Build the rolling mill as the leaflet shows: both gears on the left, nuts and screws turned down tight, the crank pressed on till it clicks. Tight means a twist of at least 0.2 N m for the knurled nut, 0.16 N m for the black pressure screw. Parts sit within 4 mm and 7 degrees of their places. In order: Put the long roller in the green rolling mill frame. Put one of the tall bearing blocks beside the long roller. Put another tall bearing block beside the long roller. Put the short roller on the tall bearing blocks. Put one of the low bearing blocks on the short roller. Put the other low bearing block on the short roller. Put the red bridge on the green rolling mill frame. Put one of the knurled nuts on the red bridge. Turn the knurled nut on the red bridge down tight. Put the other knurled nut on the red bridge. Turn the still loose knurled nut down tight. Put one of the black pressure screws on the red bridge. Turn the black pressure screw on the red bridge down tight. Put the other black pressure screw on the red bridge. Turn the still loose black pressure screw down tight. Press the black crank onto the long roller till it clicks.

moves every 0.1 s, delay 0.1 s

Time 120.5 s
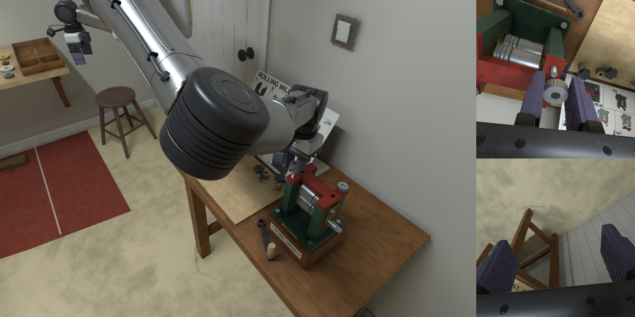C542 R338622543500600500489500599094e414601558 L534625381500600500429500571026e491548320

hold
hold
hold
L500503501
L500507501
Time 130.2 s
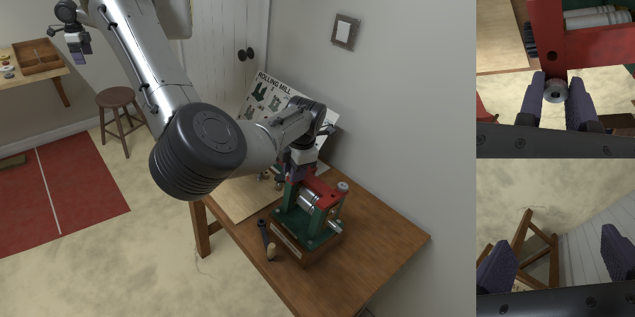C542 R338622543500600500489500599094e414601558 L535632382500600500512500401026e484561322

L500501500500554500500e493510502
L500501500499554500500
L500501500499555500500
L500501500500555500500
L500501500500555500500
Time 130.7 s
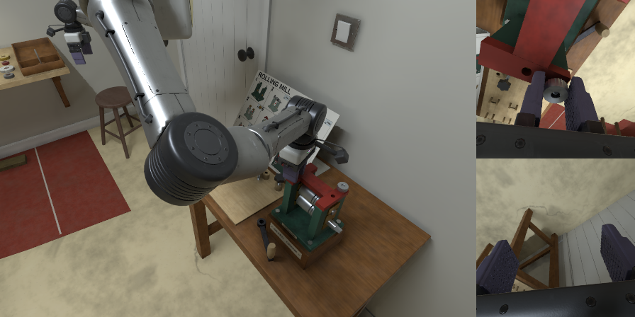C542 R338622543500600500489500599094e414601558 L535632381500600500424500435026e481565323

L500501500500555500500e498503501
L500501500500555500500
L500501500500551500510
L500501500500533500508
hold
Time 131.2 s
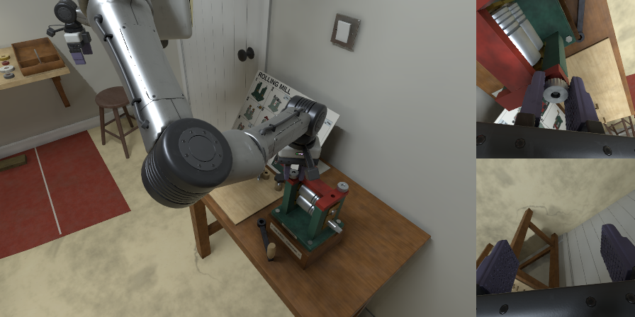C542 R338622543500600500489500599094e414601558 L535632381500600500403500522026e480568323

L500500500500502500500
L500499500500496500500
L500499500500478500500
L500500500500458500500
L500500500500447500500
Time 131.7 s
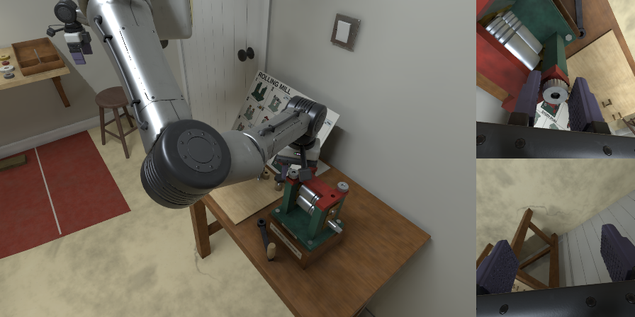C542 R338622543500600500489500599094e414601558 L534632381500600500400500507034e481566323

L500500500500445500500
L500500500500446501500
L500500500500445501500e505495499
L500500500501445500500
L500500500501445500500
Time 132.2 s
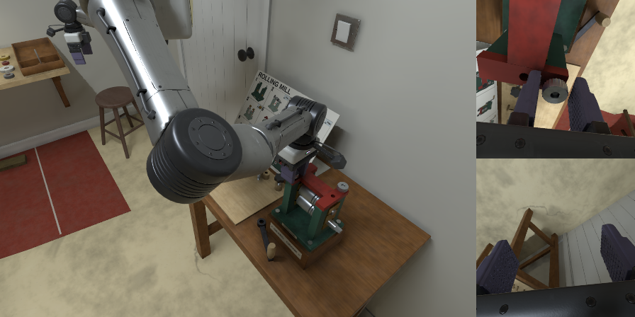C542 R338623543500600500489500599094e414601558 L535632381500600500439500421034e484562322

L500500500500446500500
L501500500500445500500
L500500500500445500500
L500500500500446500500
L500500500500446500500e503496500
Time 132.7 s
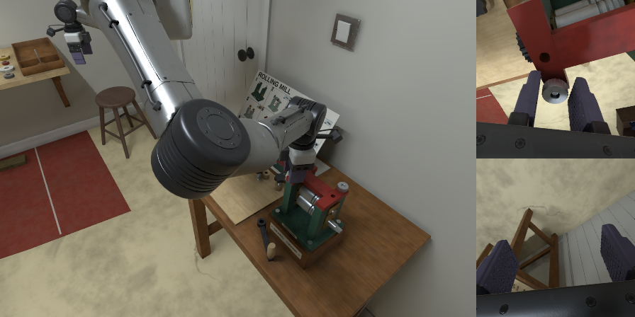C542 R338622543500600500489500599094e414601558 L535632381500600500531500405034e487558321

L500499500500445500500
L499500500500445501500
L500500500500445500500
L501500500501445500500
L500500500501445500500
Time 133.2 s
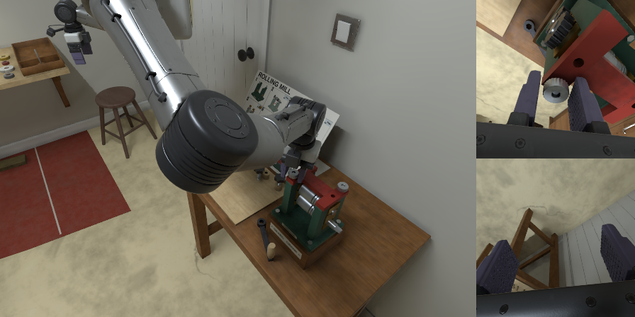C542 R338622543500600500489500599094e414601558 L534632381500600500596500473034e489554321

L500500500500446500500
L500500500500445500500e502497500
L500500500500445500500
L500500500500445500500
L500499500500446500500e500500500
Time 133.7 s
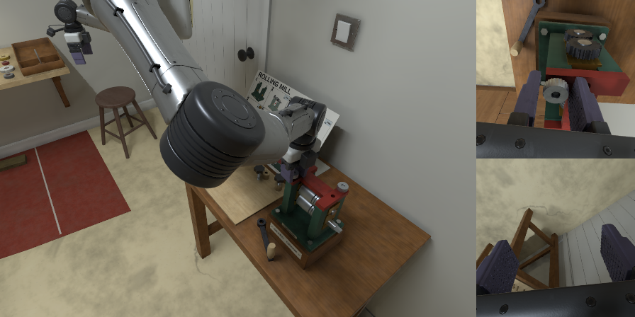C542 R338622543500600500489500599094e414601558 L534632381500600500576500565034e491552321

L500500500500449500500
L499501500500467500500
L501500500500487500500
hold
L500500500500500500466
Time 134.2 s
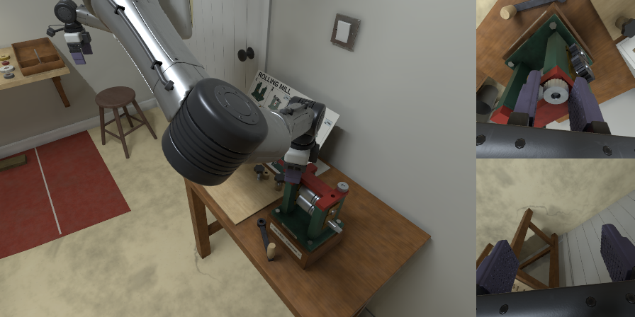C542 R338622543500600500489500599094e414601558 L535632381500600500527500596034e491552321

hold
hold
hold
hold
hold
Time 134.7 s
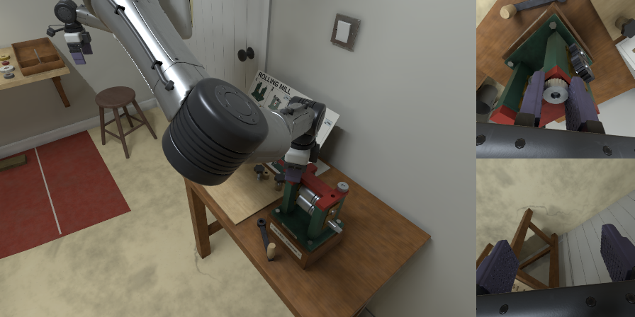C542 R338622543500600500489500599094e414601558 L535632382500600500527500596026e491552321

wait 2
L500500500500522500500
L500500500500544500500e495507500
L500500500500554500500
L500500500500555500500
L500500500500555500500
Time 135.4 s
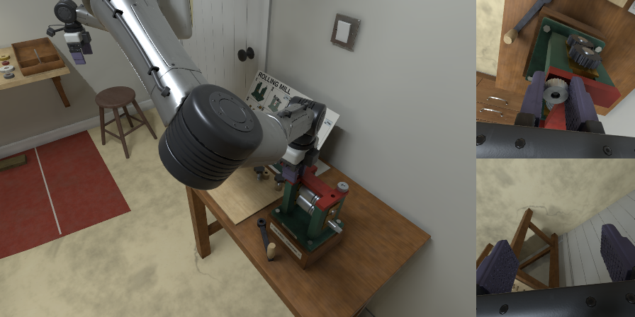C542 R338622543500600500489500599094e414601558 L535632382500600500582500557026e489554321

L500500500500555500500
L500500500500555500500
L500500500500555500500e494508500
L500500500499555500500
L500500500499554500500
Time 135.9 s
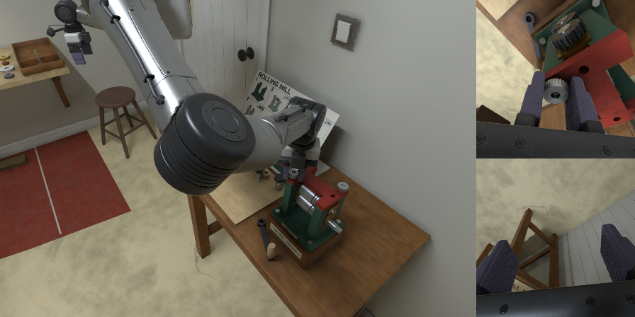C542 R338622543500600500489500599094e414601558 L535632382500600500593500463026e487558321

L500500500500554500500
L500500500500555500500
L500500500500555500500e493509501
L500500500500555500500
L500500500499555500500
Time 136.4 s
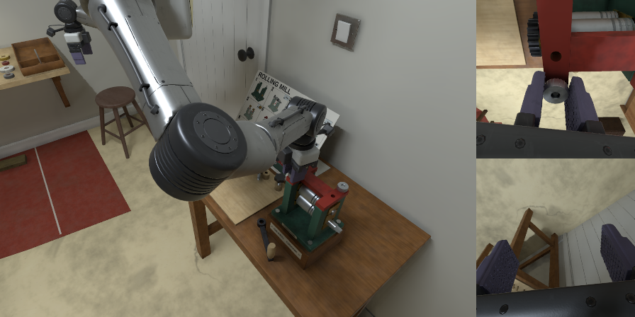C542 R338622543500600500489500599094e414601558 L534632382500600500522500402026e484561322

L500500500499555500500
L500500500499555500500
L500500500499555500500e493510502
L500500500499555500500
L500500500500555500500
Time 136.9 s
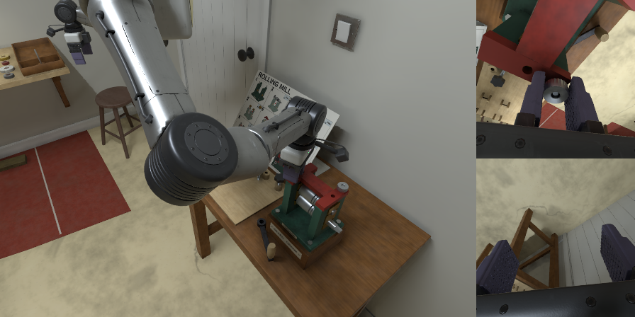C542 R338622543500600500489500599094e414601558 L534632382500600500431500428026e481566323

L500500500500554500500e498503500
L500500500500554500500
L500500500499555500500
L500500500499551500510
L500500500500533500508
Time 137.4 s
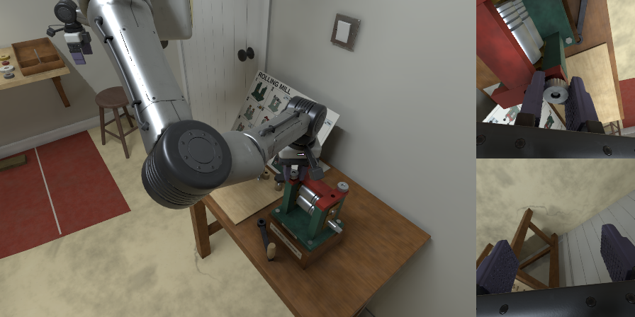C542 R338622543500600500489500599094e414601558 L535632382500600500401500515026e480569324

L500500500500513500500
hold
L500500500500500500500
hold
L499500499500496500500
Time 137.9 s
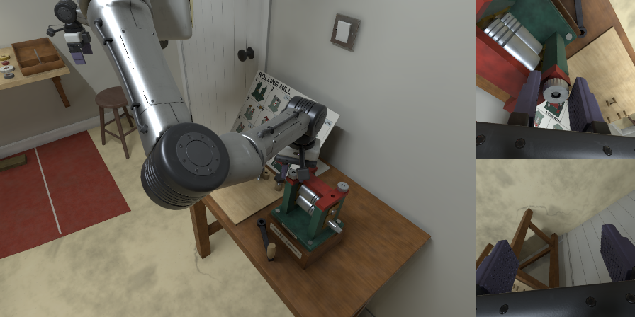C542 R338622543500600500489500599094e414601558 L535632382500600500404500527034e479569324

L500500500500478500500
L500500500500458500500
L501499500501448500500
L500499500500446501500
L500500500500445500500
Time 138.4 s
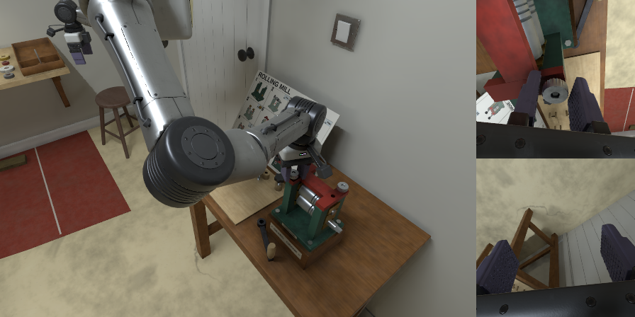C542 R338622543500600500489500599094e414601558 L534632381500600500408500460034e482565323

L500500500500445500500
L500500500501445500500e504493499
L500500500501446501500
L500500500500446500500
L500500500500445500500
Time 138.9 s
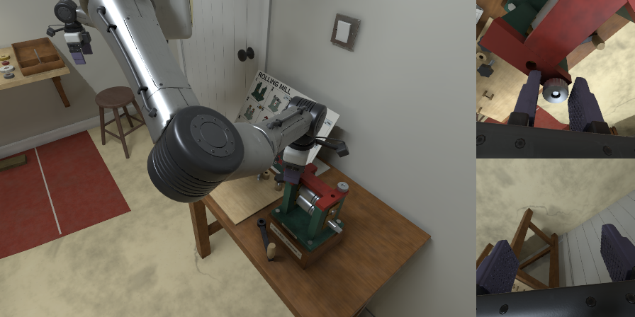C542 R338622543500600500489500599094e414601558 L534632382500600500482500402034e485561322

L500500499500445500500
L500500499500445500500e504495499
L500500500500445500500
L500500501500445500500
L500499500500445500500
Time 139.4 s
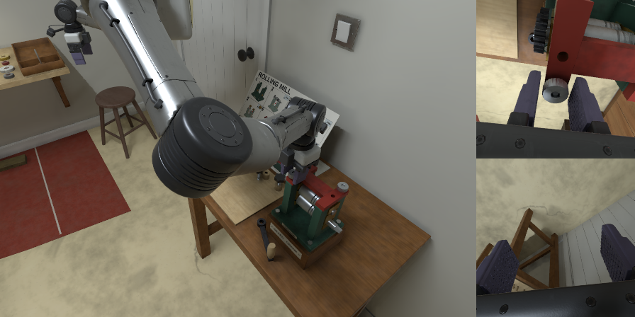C542 R338622543500600500489500599094e414601558 L534632381500600500572500431034e487557321

L500500500500445501500
L500500500501446501500
L500500500501446500500e502496500
L500500500500445500500
L500500500500445500500
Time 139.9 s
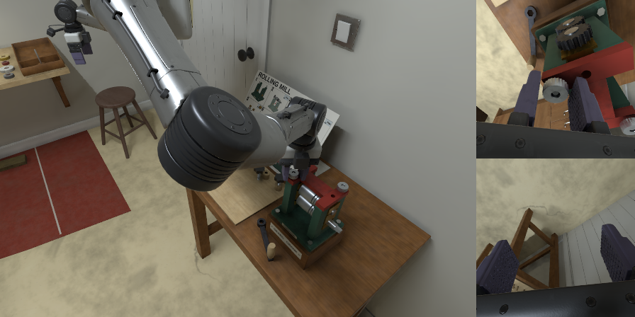C542 R338622543500600500489500599094e414601558 L534632381499600500598501522034e489554321

L501500500501445500500
L500500499501445500500
L500500500500445500500e500500500
L500499500500449500500
L499500500500467500500e498503500
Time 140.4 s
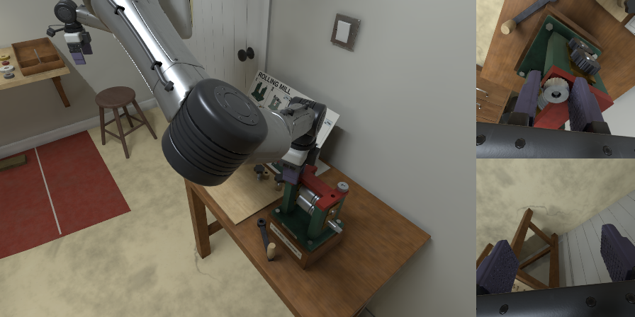C542 R338622543500600500489500599094e414601558 L534632381499600500538500593034e491552321

hold
hold
L501500501500500500466
hold
L500500500
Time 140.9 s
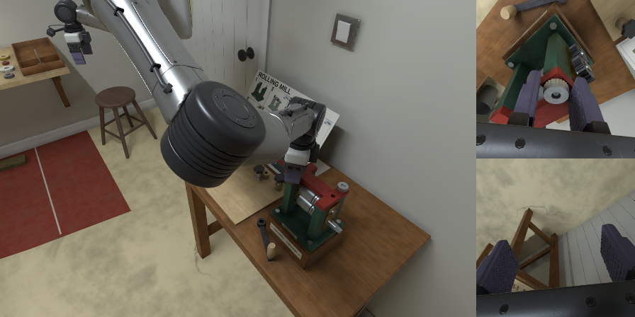C542 R338622543500600500489500599094e414601558 L535632382500600500527500596034e491553321

hold
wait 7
L499500499
hold
hold
L499500499500522500500
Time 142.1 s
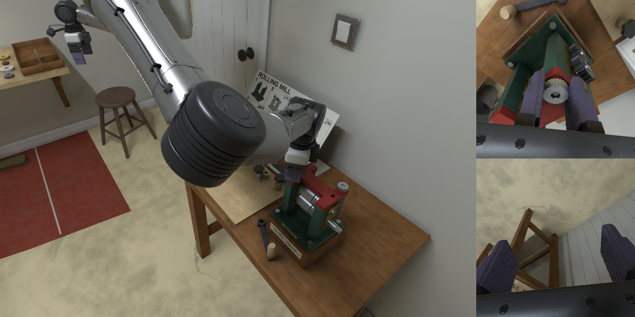C542 R338622543500600500489500599094e414601558 L535632382500600500527500596026e490553321

L499500499500544500500
L499500499500555500500
L499500499500556500500
L499500499499556500500e494508500
L499500499499556500500
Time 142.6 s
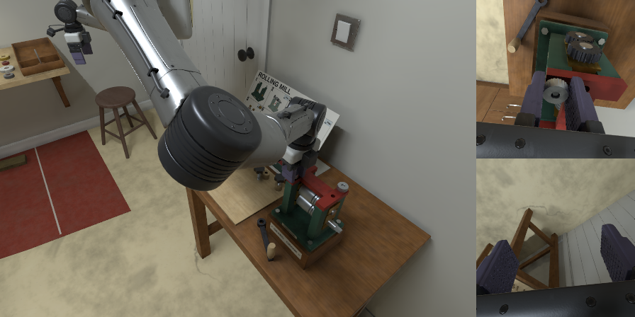C542 R338622543500600500489500599094e414601558 L535632382500600500591500540026e489555321

L499500499499556500500
L499500499500556500500
L499500499500556500500
L499500499499556500500e495508501
L499500499499556500500
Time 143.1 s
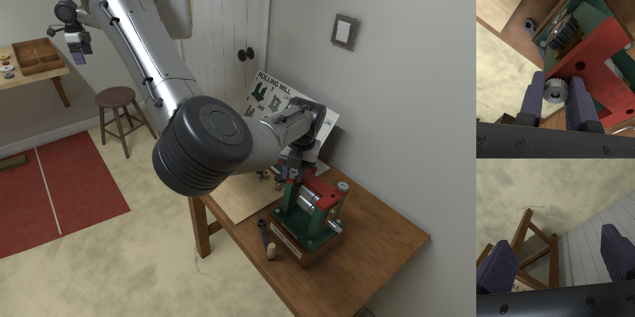C542 R338622543500600500489500599094e414601558 L535632382500600500584500445026e486558321

L499500499499555500500
L499500499500555500500
L499500499500556500500e493509501
L499500499499556500500
L499500499499555500500
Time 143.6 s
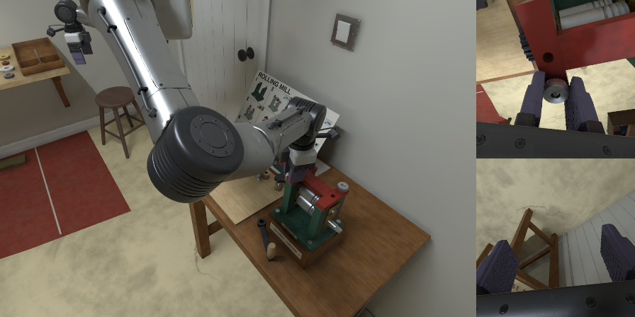C542 R338622544500600500489500599094e414601558 L534632382500600500500500400026e483563322

L499500499499555501500
L499500499500556501500
L499500499500556500500e492511503
L499500499499556500500e495507502
L499500499499555500500
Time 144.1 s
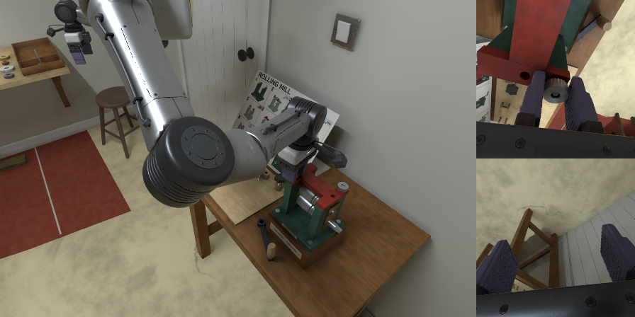C542 R338622544500600500489500599094e414601558 L534632382500600500417500445026e480567323

L500500499500555500500
L499500499500556500500
L499500499500553500500
L499500500500535500500
hold
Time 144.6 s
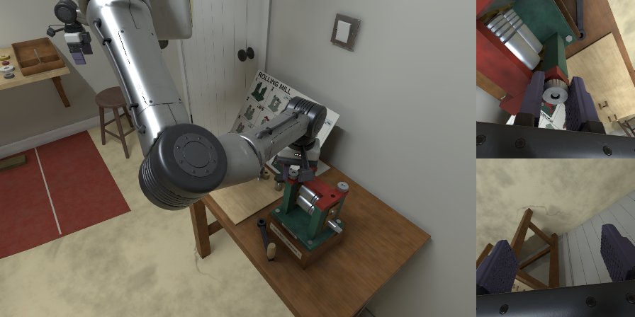C542 R338622543500600500489500599094e414601558 L534632381500600500404500528026e478570324

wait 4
L500500501
hold
hold
L500500501500500501510
L500500501500500501509
hold
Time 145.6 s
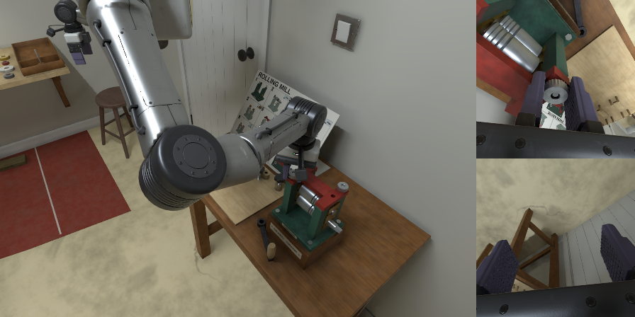C542 R338622543500600500489500599094e414601558 L534632381500600500405500530025e478570324

hold
hold
hold
L500496500
L500488500
L500483503500498499517
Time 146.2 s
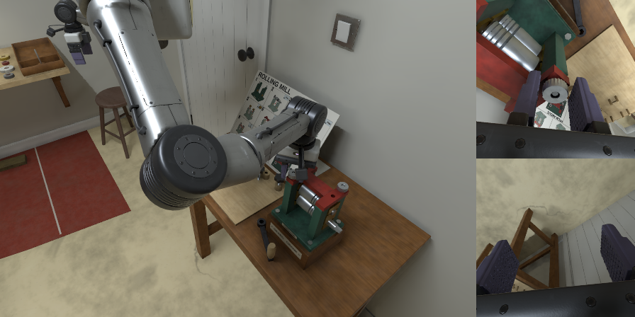C542 R338622543500600500489500599094e414601558 L534631382499600500405499530034e479569324

L500485510500493499500
L500491514500490500500
L500498514500489501500
L500502512500485500500
L500504512500476500500
